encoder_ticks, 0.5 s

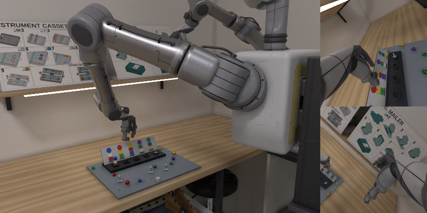R joints 102 65 -56 106 -95 97 -117, 545 -141 452, 0 0 -100, 100 0 0, 104, tips 9 -10 133, 25 112 135, 7 113 135, -11 113 131. L joints 109 52 -143 111 52 14 44, 600 128 101, -4 -8 -100, -34 94 -6, 10, tips 17 -32 122, 18 -70 124, 7 -47 80, -11 -43 71. Torso joints 747. Base. Camera -249 820 497, 67 -70 -23, -73 -69 -2
3206,2787,1410,3255,965,3148,720,104,9,-10,133,25,112,135,7,113,135,-11,113,131,3292,2640,421,3309,2642,2209,2549,10,17,-32,122,18,-70,124,7,-47,80,-11,-43,71,747,0,0,2048

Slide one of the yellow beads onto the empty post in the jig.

3207,2787,1411,3255,966,3149,720,104,9,-10,133,25,112,135,7,113,135,-11,113,131,3168,2597,417,2884,2180,2659,2800,10,17,-31,122,18,-70,124,7,-47,80,-10,-43,71,746,0,0,2048
